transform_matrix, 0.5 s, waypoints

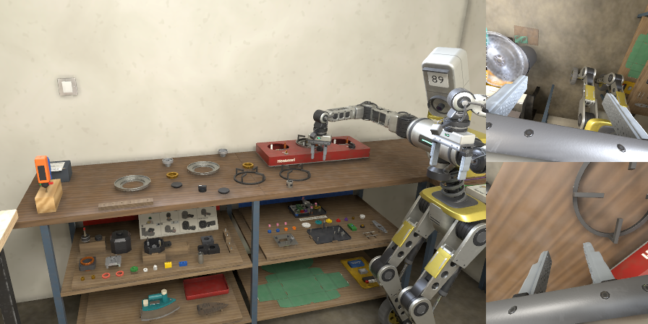R 354 -469 96, -1 0 -100, 82 -57 -1, 48. L 321 346 344, 0 0 -100, 0 -100 0, 110. Base. Camera 1204 1291 789, -23 -91 -35, -97 25 1
right matrix: 0.571 0.821 -0.009 0.354 0.821 -0.571 -0.001 -0.469 -0.006 -0.007 -1.000 0.096; gripper: 0.048
left matrix: 1.000 0.001 0.001 0.321 0.001 -1.000 0.000 0.346 0.001 0.000 -1.000 0.344; gripper: 0.110
base: 0.000 0.000 0.000

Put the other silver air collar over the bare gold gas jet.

right matrix: 0.836 0.549 -0.006 0.528 0.549 -0.836 0.002 -0.366 -0.004 -0.005 -1.000 0.065
left matrix: 1.000 0.001 0.000 0.321 0.001 -1.000 0.000 0.346 0.000 0.000 -1.000 0.344
